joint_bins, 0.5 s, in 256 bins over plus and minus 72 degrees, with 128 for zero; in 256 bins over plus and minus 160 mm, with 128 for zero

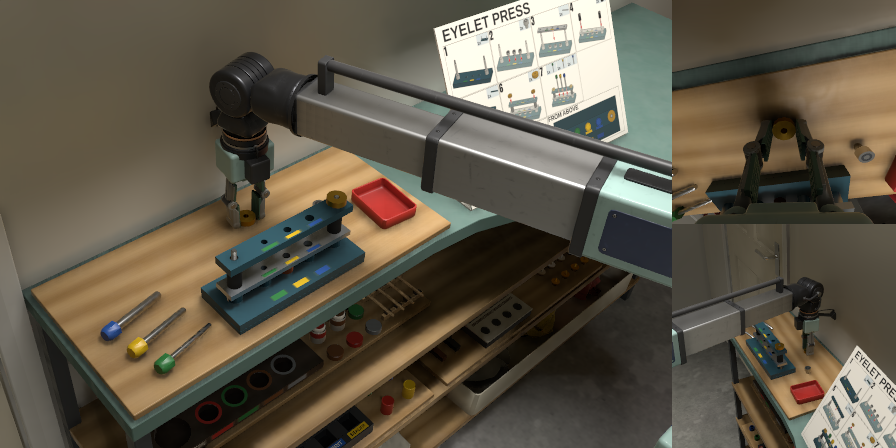R joints -17 86 168 168 0 -87 25, 809 231 34, -1 0 -100, -14 -99 1, 30. Torso joints 641. Camera 59 795 842, 53 -54 -66, -67 -74 7

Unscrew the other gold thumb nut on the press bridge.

128 130 128 128 128 126 130 107 128
